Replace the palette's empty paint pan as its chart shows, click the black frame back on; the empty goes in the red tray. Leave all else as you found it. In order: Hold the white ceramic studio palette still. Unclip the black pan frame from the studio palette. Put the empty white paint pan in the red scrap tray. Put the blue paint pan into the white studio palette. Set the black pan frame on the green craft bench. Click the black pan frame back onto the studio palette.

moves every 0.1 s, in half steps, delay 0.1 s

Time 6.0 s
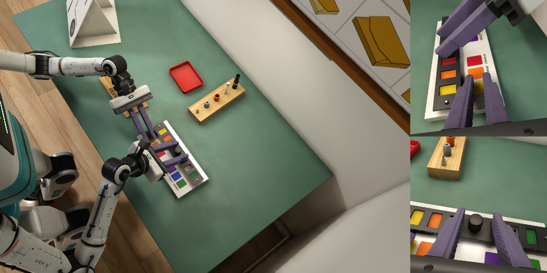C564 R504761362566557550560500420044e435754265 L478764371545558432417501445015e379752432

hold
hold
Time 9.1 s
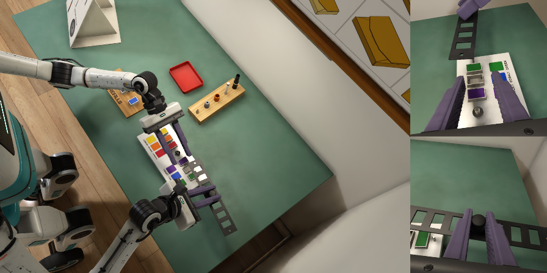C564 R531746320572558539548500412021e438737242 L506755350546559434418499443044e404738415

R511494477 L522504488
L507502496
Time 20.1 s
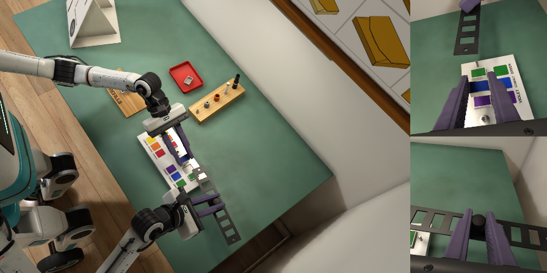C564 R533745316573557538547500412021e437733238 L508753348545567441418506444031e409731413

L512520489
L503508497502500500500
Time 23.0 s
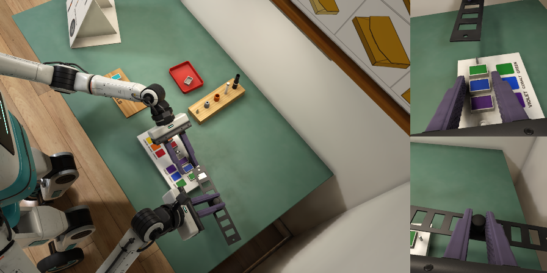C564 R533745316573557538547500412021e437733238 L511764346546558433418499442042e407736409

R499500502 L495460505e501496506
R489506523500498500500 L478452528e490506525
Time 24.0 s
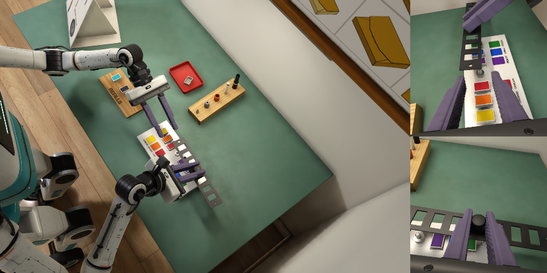C564 R517750345569557545555500416021e440744254 L491750374547558434418500442045e393743431

R440520575501490498500 L470492543
R455524557502492500500e486528533 L485496520
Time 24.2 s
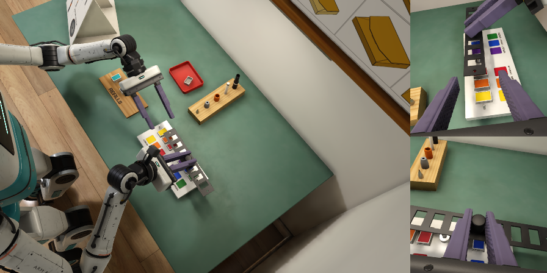C564 R510751354568556547558499418021e440747259 L486749381547558434418500442064e388743436

R470526535502494500500
R485518516 L500500500500500498500
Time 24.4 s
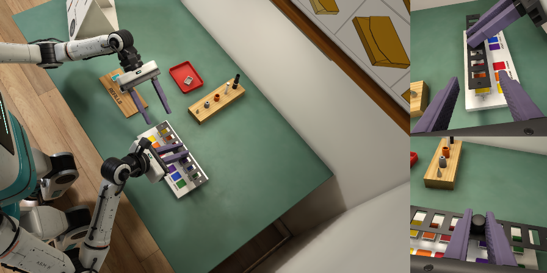C564 R504755362566556550560500420021e438751264 L484748384546558433418499443064e387743438

R495506505
L500500500500500500500
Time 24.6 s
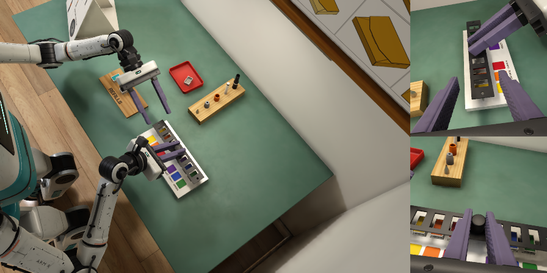C564 R503756363566555551561500421021e437752264 L484748384547558433418500443064e386743438

hold
R501500498
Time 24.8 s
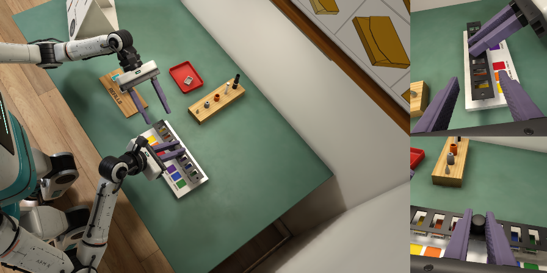C564 R502756363566555551561500421021e437752264 L484748384547558433418500443064e386743438

R507506496
R513512495
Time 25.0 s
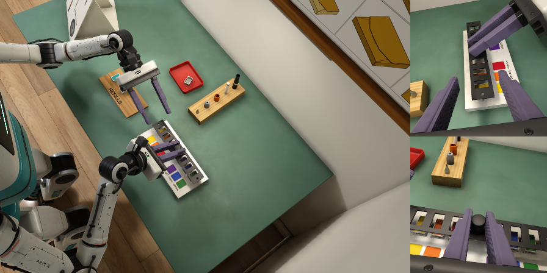C564 R503756363566555551561500421021e437752264 L484748384547558433418500443064e386743438

R511510495
R503504497500502500500
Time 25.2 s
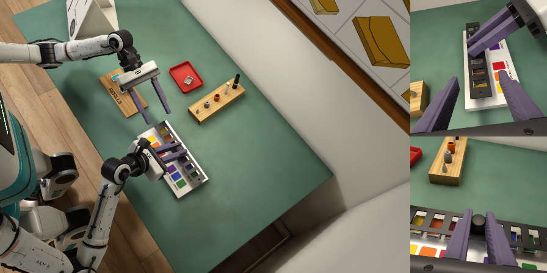C564 R504758362566555551561500421021e437751263 L484748384547558433418500443064e386743438

hold
hold
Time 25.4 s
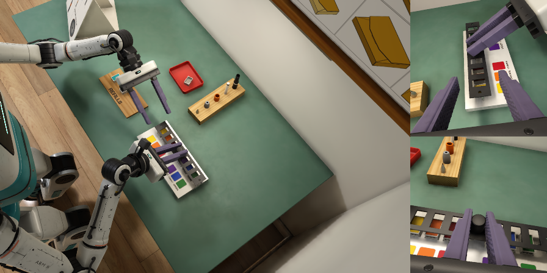C564 R504758362567555551560500420021e437751263 L484748384547558433418500443064e386743438

R500508500500498502500
R498514500
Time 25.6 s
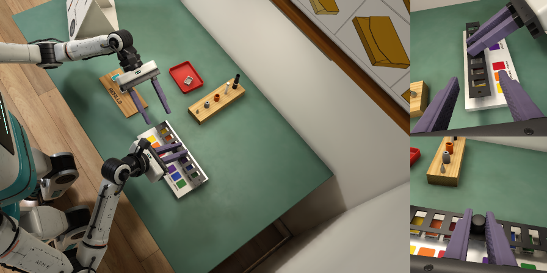C564 R504758362567555551560500420021e437751263 L484748384547558433418500443064e386743438

R498520500499498502500
R498528500
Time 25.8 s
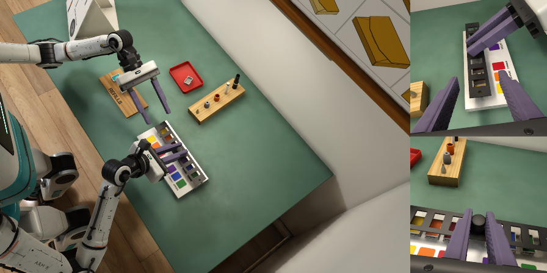C564 R504758362567554552561501421021e437751262 L484748384547558433418500443064e386743438

R498536500
R498546500
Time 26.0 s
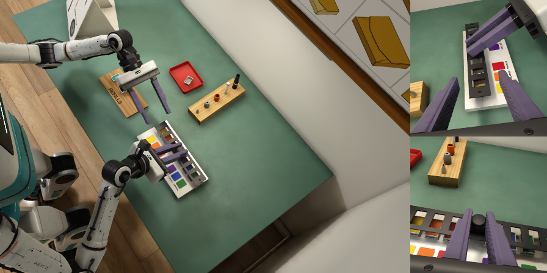C564 R505758362567553552561501421021e436751262 L484748384547558433418500443064e386743438

R498554500
R495556497
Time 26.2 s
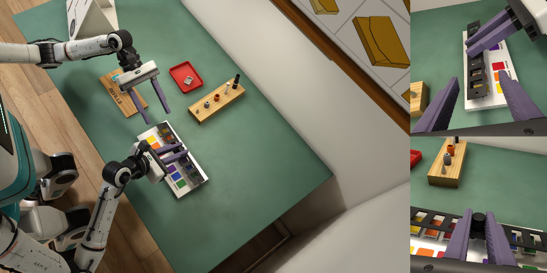C564 R505759362568551553562501421022e436752261 L484748384547558433418500443064e386743438

R490554494
R490560494
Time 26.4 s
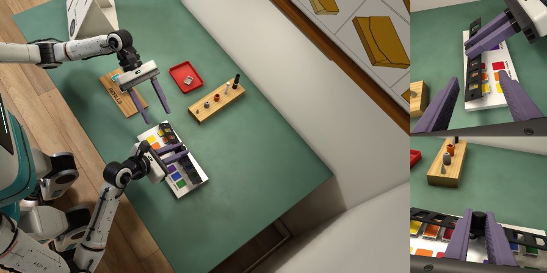C564 R506759363568551553562501421021e435752261 L484748384547558433418500443064e386743438

hold
hold
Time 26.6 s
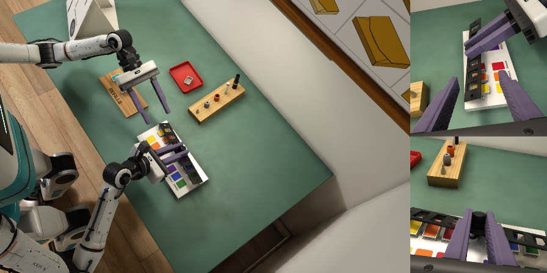C564 R506759363568550554562501421021e434752261 L484748384547558433418500443064e386743438

R490550494
R490540494
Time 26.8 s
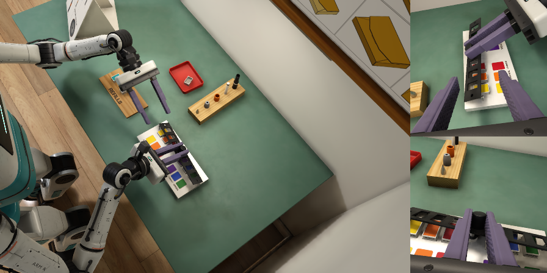C564 R506759363568550554561501421021e434752261 L484748384547558433418500443064e386743438

R490532494
R490524494e499502504
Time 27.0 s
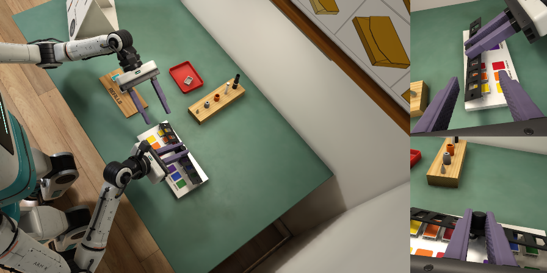C564 R506760363567552553561501421021e435752261 L484748384547558433418500443064e386744438

R490522494
hold
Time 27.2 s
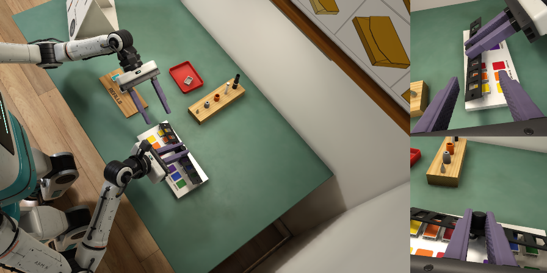C564 R506760363567553552561501421021e436752262 L484748384547558433418500443064e386743438

hold
R490512494
R490504494
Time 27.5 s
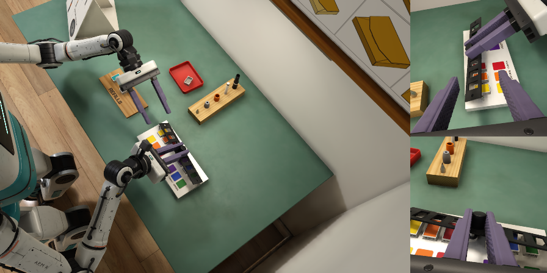C564 R506760363567553552561501421021e435752262 L484748384547558433418500443064e386743438

R490498494
R493494496
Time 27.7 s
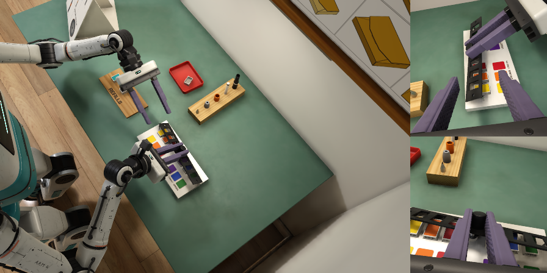C564 R505759362566554552561501421021e436752263 L484748384547558433418500443064e386743438

R496494499
hold
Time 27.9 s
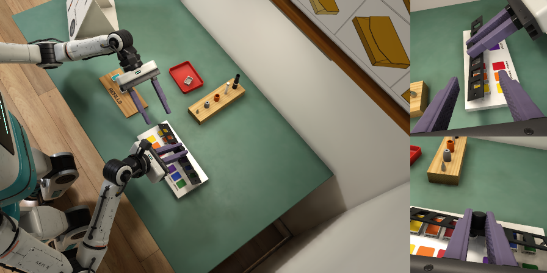C564 R504759362566555551561501421021e437751262 L484748384547558433418500443064e386743438

hold
hold
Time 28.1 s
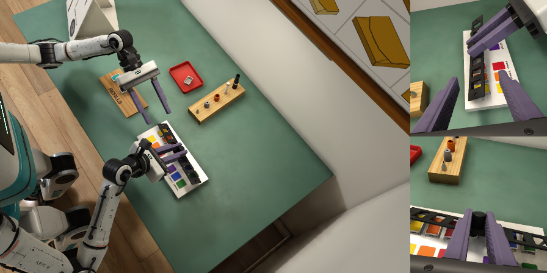C564 R504758362565556551561501421021e437751263 L484748384547558433418500443064e386743438

hold
R496488501505494503500
R492478502510486506500
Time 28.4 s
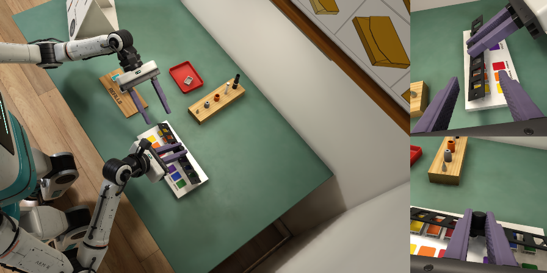C564 R504758362565556551561501421021e437751263 L484748384547558433418500443064e386743438

R492478502510486506500
R487484497507488504500
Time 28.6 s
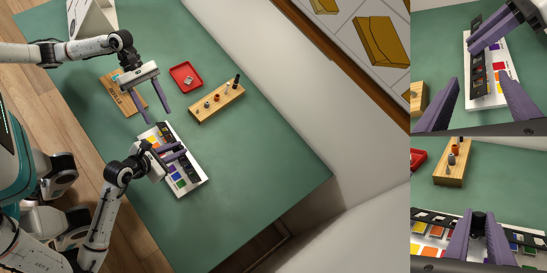C564 R503756362561555556565505424021e438749260 L484748384547558433418500443064e386743438

R464492480
R440500459e462498446
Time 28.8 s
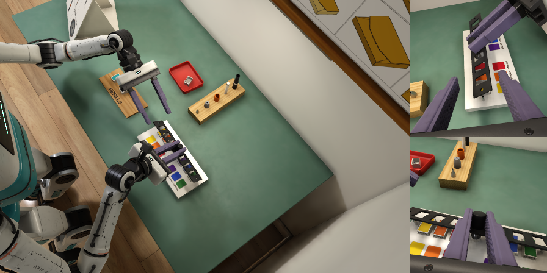C564 R502754362558555561568508427021e438747257 L484748384547558433418500443064e386743438

R427508446e447496435
R424516443e440488426
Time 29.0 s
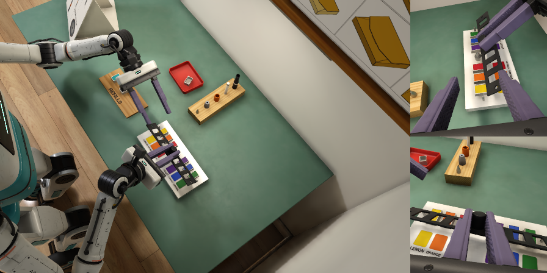C564 R496754358557554561569508428021e434747251 L484748384547558433418500443064e386743438

R431526449e440484433
R445532460500500500500e443486444
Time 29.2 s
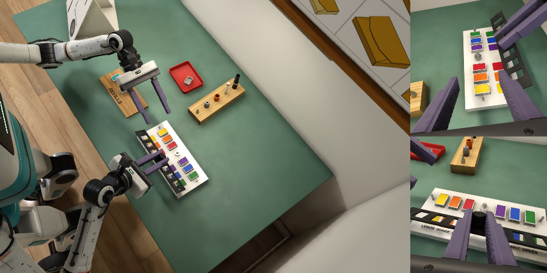C564 R487755352557554561569508428021e428746243 L484748384547558433418500443064e386743438

R463536474
R482534486
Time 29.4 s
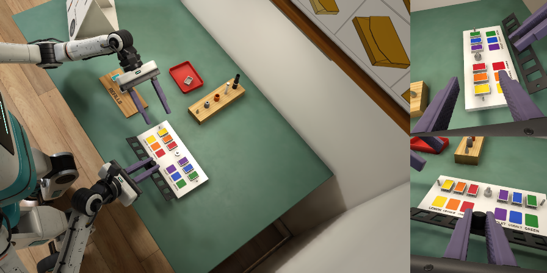C564 R481759347557554561569508428021e421744237 L484748384547558433418500443064e386743438

R495530495
R498524499
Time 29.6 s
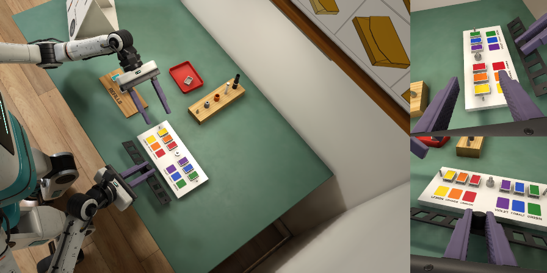C564 R478763346557554562569508428021e417744234 L484748384547558433418500443064e386743438

R496518499498504499500
R497512497495508495500
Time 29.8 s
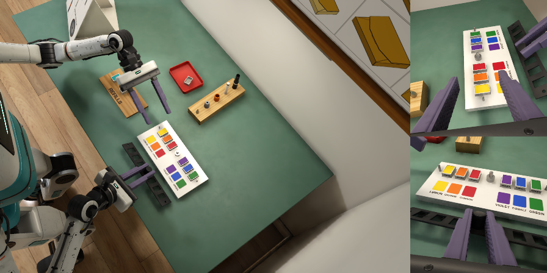C564 R478765345557554561569508428021e416744234 L484748384547558433418500443064e386743438

R496512493491510496500
R496514493489510497500
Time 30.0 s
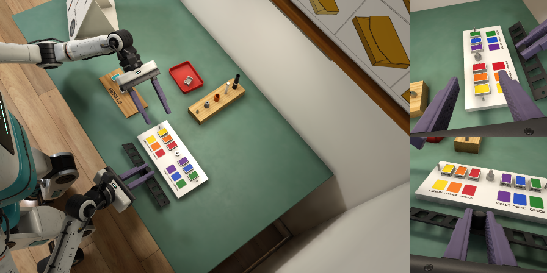C564 R478766345560553560567507426021e414746236 L484748384547558433418500443064e386743438

R496516493491510498500
R496516493492510500500
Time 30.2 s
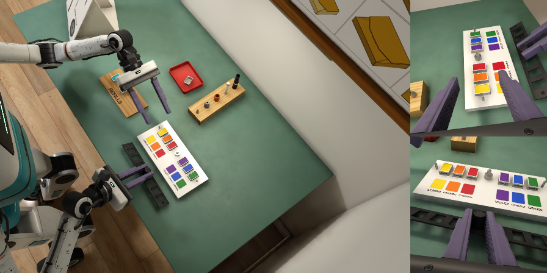C564 R477766345563553556565504424021e412749238 L484748384547558433418500443064e386743438

R498514492
R499512494492502502515
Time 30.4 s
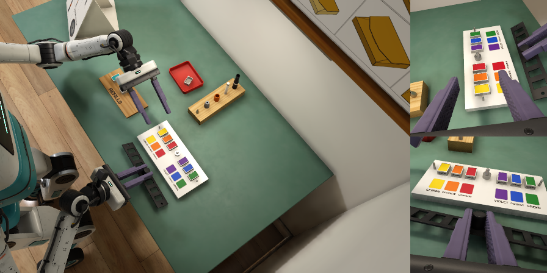C564 R477766345566553554562503422021e411751239 L484748384547558433418500443064e386743438

hold
hold
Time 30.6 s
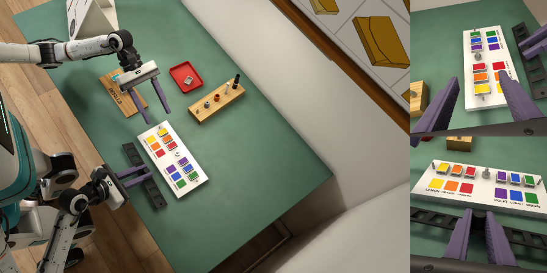C564 R477766345566553553561503421021e411751240 L484748384547558433418500443064e386743438

R501512496
hold
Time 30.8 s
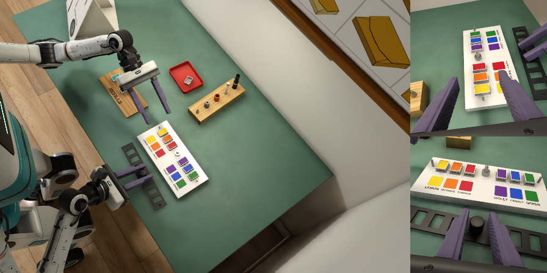C564 R477767344566554552561502421036e411751240 L484748384547558433418500443064e386743438

R500500500
R500498500
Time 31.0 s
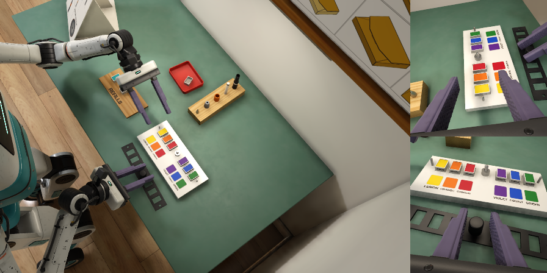C564 R477767344566554552561501421036e411751240 L484748384547558433418500443064e386743438

hold
hold
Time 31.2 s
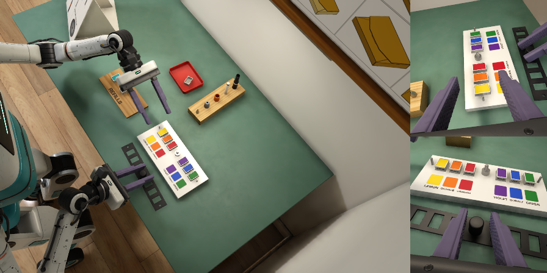C564 R477767344566555552561501421036e411751240 L484748384547558433418500443064e386743438

R500498500
hold
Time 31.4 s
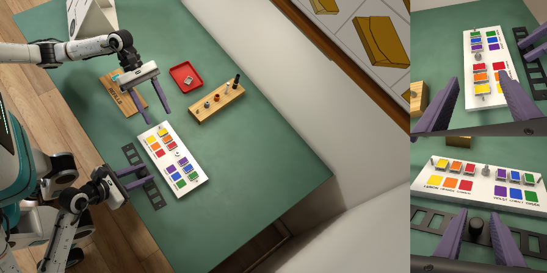C564 R477767344566555552561501421036e412751240 L484748384547558433418500443064e386743438

hold
R491500496493492506500e515490494
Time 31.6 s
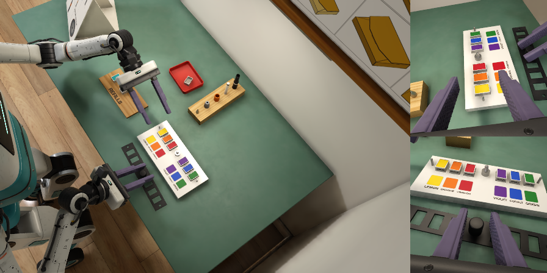C564 R477767344566555552561501421036e412751240 L484748384547558433418500443064e386743438

R484500494488484511464
R489500497492488508500
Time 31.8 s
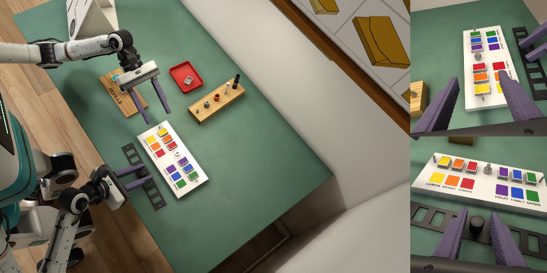C564 R475766344562558552564500423036e413750240 L484748384547558433418500443064e386743438

hold
hold
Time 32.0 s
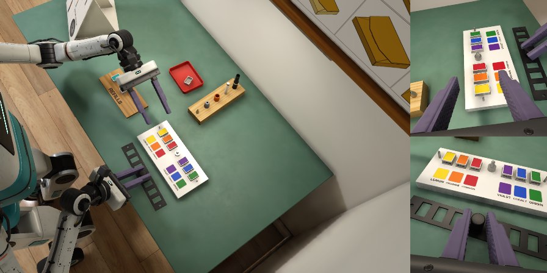C564 R475766343559561553567500426021e416748238 L484748384547558433418500443064e386743438

hold
hold
R505490503500498500500
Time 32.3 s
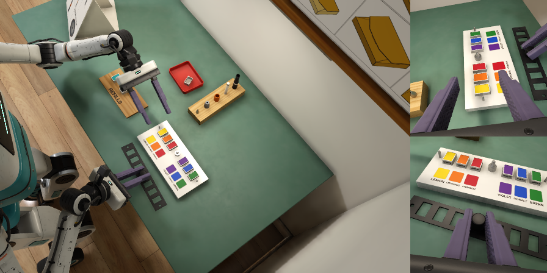C564 R475766343559561553567500426021e416748238 L484748384547558433418500443064e386743438

R510478508500496500500
R520466515500494500500
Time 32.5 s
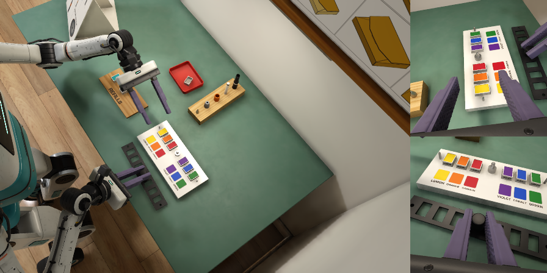C564 R475765344558561554568500426021e417747238 L484748384547558433418500443064e386743438

R533460523500494500500
R550460533500494500500e556500544
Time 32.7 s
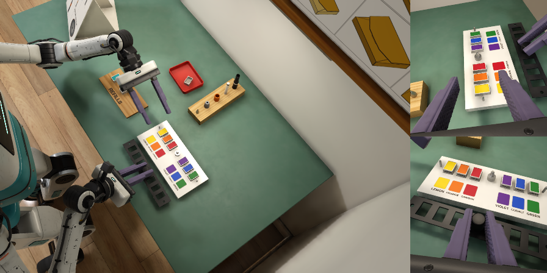C564 R478761346557561555569500428021e421747240 L484748384547558433418500443064e386743438

R561466544500494500500e559504555
R570476550e557504562
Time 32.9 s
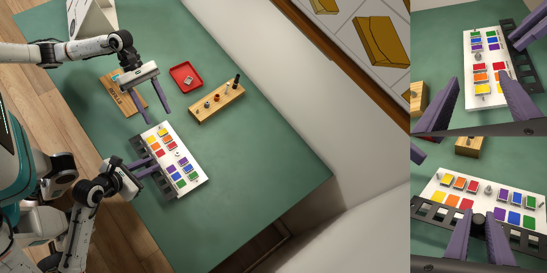C564 R484757350556562556571500430021e428747244 L484748384547558433418500443064e386743438

R575484551500498498500e549504564
R565494544e536502553
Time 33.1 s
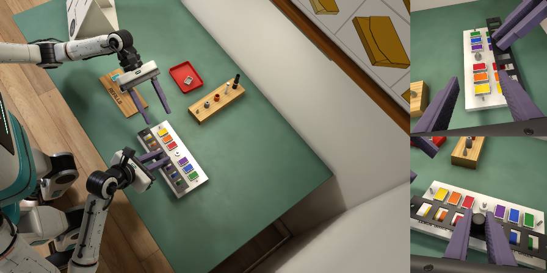C564 R492755355555562556572500430021e434747251 L484748384547558433418500443064e386743438

R548504533e522502538
R530508521502500500500e510504522
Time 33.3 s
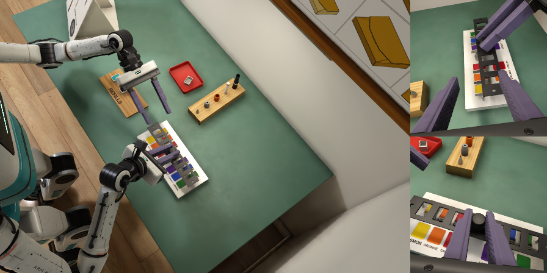C564 R499754360555562556572499431021e439747258 L484748384547558433418500443064e386743438

R515508511
hold
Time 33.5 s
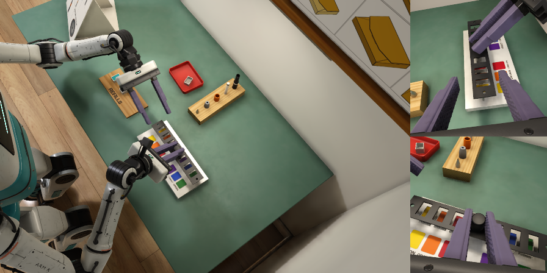C564 R501755362555561557572500431021e441747261 L484748384547558433418500443064e386743438

hold
R500500500
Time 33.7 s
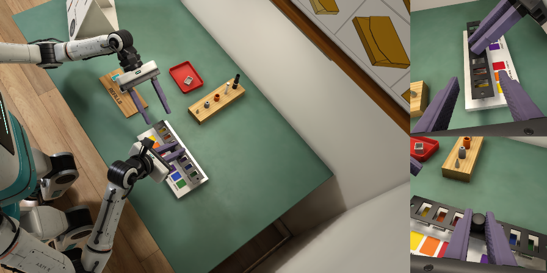C564 R502756362555561557572500431021e440748261 L484748384547558433418500443064e386743438

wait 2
R500502500501500498500e498496492
R500506500503500497500e498494484
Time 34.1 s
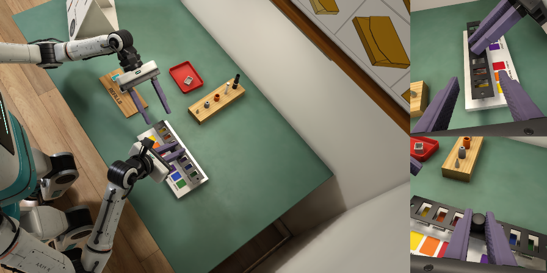C564 R502756362555561557572500431021e440748261 L484748384547558433418500443064e386743438

R500512500e498494484
R500516500e499494488
